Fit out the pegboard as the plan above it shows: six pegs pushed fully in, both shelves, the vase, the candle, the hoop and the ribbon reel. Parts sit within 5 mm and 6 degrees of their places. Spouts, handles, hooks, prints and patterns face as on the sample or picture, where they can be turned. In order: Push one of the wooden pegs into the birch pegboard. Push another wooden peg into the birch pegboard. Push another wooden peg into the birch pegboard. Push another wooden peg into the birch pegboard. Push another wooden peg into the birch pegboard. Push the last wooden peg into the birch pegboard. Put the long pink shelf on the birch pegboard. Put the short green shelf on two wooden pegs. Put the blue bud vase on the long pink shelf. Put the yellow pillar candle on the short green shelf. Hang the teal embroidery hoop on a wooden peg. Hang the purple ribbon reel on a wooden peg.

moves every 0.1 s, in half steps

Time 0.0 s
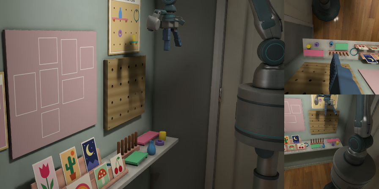C511 R531524657500600500435500424090e619425641

R504498500
B496503500
B487511500
R504496496 B477519500
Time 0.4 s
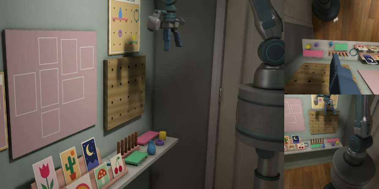C511 R532524655500600500435500424090e619425638

B473522500
B479517500
hold
hold
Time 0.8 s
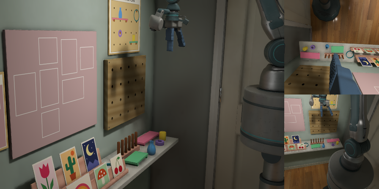C511 R533524643500600501435500424090e621425628

hold
hold
hold
hold
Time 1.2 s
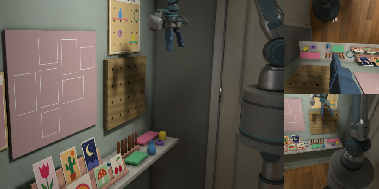C511 R533524645500600500435500424090e621425628

hold
hold
hold
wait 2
R504500500
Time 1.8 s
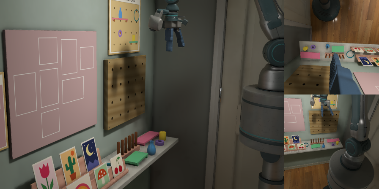C511 R533524645500600500435500424090e621425628

R504508500e496512502
R504518500e496522502
R504526500e498532502
R504532500e498538502
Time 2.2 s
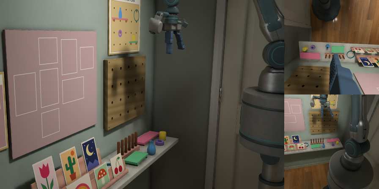C511 R533528645500600500435500424090e621429628

R504542500e496544502
R504550500e494546501
R504550500e494546501
R504544500e496546502
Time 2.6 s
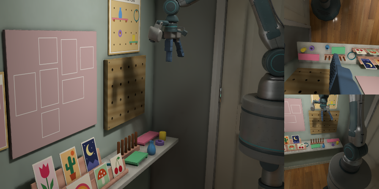C511 R533538645500600500435500424090e620438628

R504542500e496546502
R504542500e496546502
R504542500e496546502
R504538500e498546500
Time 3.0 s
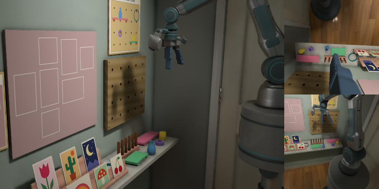C511 R533547645500600500435500424090e620447629

R504540500e498546500
R504542500e496546502
R504542500e496546502
R502542500e496546502
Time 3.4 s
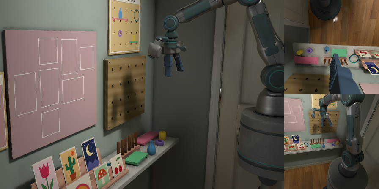C511 R533556645500600500435500424090e620456629

R504540500e498546502
R504542498e496546502
R504540498e498544500
R502540500e496544502
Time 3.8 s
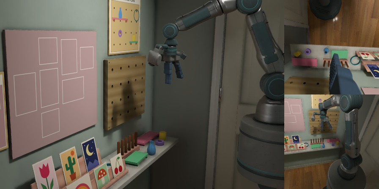C511 R533565645500600500435500424090e620465628

R502540500e496544502
R504538500e498544502
R504540500e498544502
R504540500e498544502
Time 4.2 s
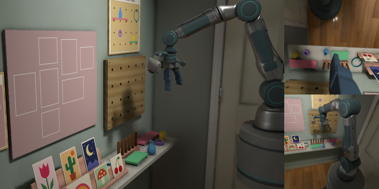C511 R533574645500600500435500424090e620474628

R504540500e496544502
R504538500e498544502
R502538500e498544502
R502542500e496546502
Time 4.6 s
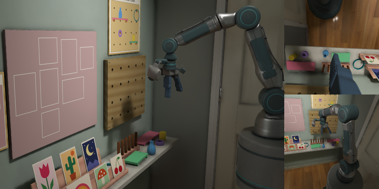C511 R533583645500600500435500424090e620483628

R502542500e496546502
R504542500e498546502
R504538500e500544500
R504532500e500544500
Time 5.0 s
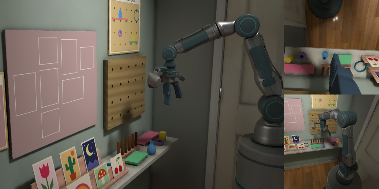C511 R533592645500600500435500424090e620492628

R502522500e500538500
R502514500e500524500
hold
hold
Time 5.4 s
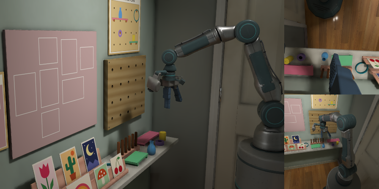C511 R533595645500600500435500424090e621497628

hold
R504500500
hold
R502500502500500500460
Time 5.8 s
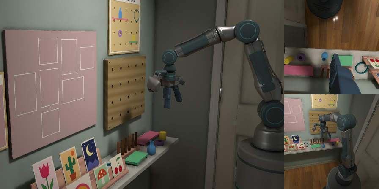C511 R533596645500600500435500424090e621497628

R491510509500498500460
R476526522500496498460
R456544536498494496460
R443558547498492496463
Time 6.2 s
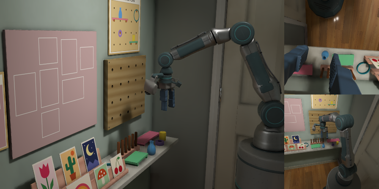C511 R528601649502600500437501423050e613500631

R437564550498490498500
R439564550498488498500
R439564552500488500500
R437564552500488502500
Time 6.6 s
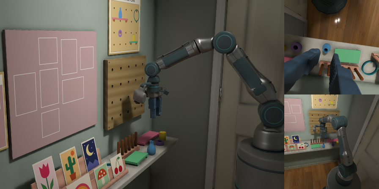C511 R515614659504600498443501418027e597512638

R435564552502488504500
R435564552502488504500
R435564552501488506500
R437562550501488506500
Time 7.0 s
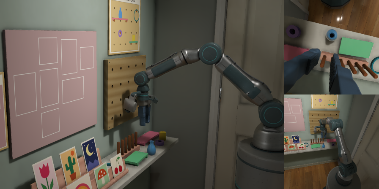C511 R501628670503600499450501413027e583526645

R448550541501490506500
R463538531501492506500
R480518518
hold
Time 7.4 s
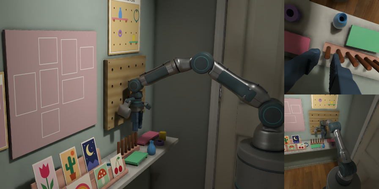C511 R492637677500600499455500411027e576536649

hold
hold
hold
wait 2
R504494500
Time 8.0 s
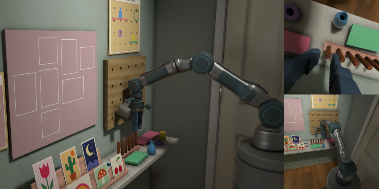C511 R492637677500600500455500411027e577536649

hold
hold
hold
R504516498
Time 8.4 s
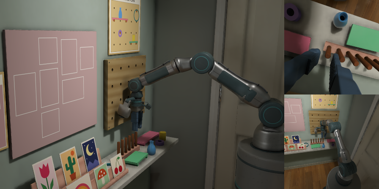C511 R492637677500600500455500411027e577536649

R502534498
R502548500
R502550502
R504546502
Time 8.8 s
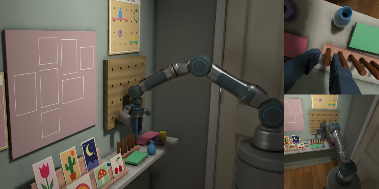C511 R492647677500600500455500411027e574540650

R504536502
R504518502
hold
hold
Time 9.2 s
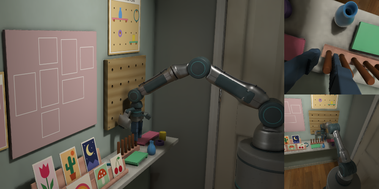C511 R492651678500600500455500411027e573542650

R502494498500498502473
R502496500
hold
hold
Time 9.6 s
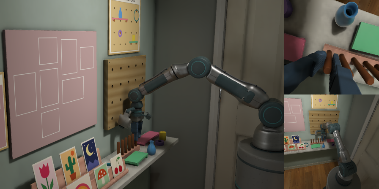C511 R492651678499600500456499410014e573542650

R502494498
R504474498
R504450500
R507426507503502506500
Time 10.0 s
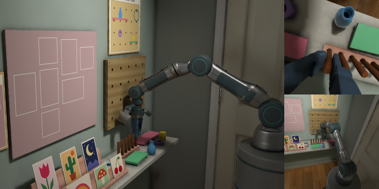C511 R493645678499600500456499410014e575539650

R513416515507502513500
R519412528514502521500
R523414536517502530500
R526416541519502534500
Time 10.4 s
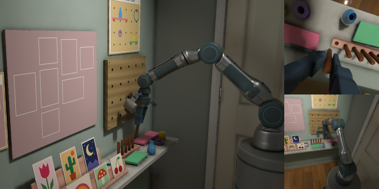C511 R496628683482598510454500411014e586524648

R526418541519502534500
R524420540519502534500
R523420536519502536500
R524420539519502536500
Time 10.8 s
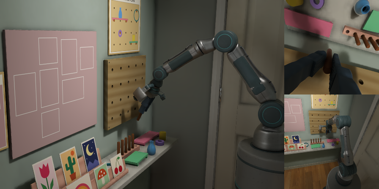C511 R501611691458588523453500412014e602509645

R525418537519500536500
R524420539519500536500
R524420539519502536500
R525420537519502536500
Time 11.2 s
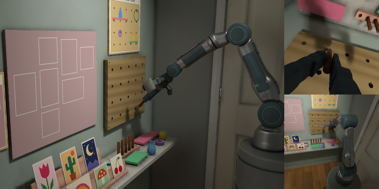C511 R505595699438571534452500412014e617500641

R525420537519500534500
R525422535517500534500
R523426534517500532500
R523426532517500532500
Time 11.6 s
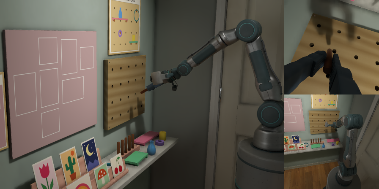C511 R510580706424550541453500412014e627496639

R523428532517500532500
R525426533515500532500
R523426532515500532500
R525426531517498532500
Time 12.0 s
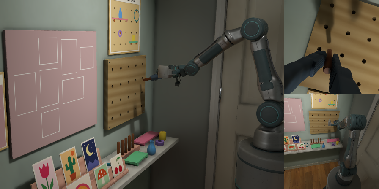C511 R514565712415528545453499412014e633494638

R523428530517498532500
R523428530517498532500
R519430528517498530500
R505448527512500521500
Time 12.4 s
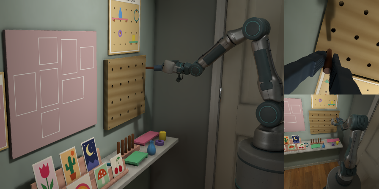C511 R518551719411504545455500411014e636494639

R490468523507500513500
R487486515503500506500
hold
hold
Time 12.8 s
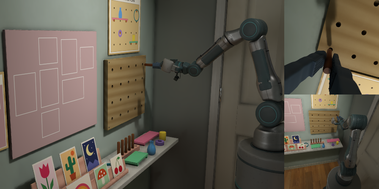C511 R516549721411500545455500411014e634495642

R502496496
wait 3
R500498498
hold
hold
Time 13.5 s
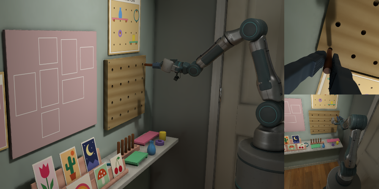C511 R516549721411500545455500411014e634495642

hold
R494496499
R486496503
R479496506
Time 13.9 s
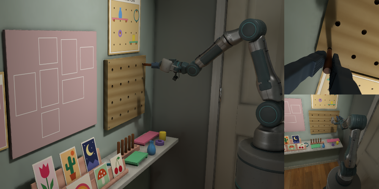C511 R514549722411500545455500411014e633495642

R479496510
R479498510
R475496512
R471496513
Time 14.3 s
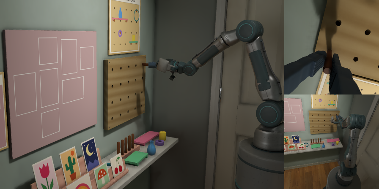C511 R509549724411500545455500411014e629496645

R469496513
R479496508
R487496505
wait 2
R494496501
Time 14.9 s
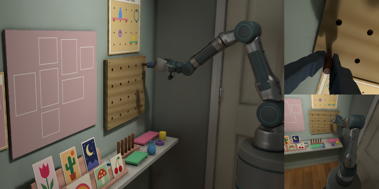C511 R508549725411500545455500411014e627498646

R500496498500498500514
hold
hold
R500496498502500502500
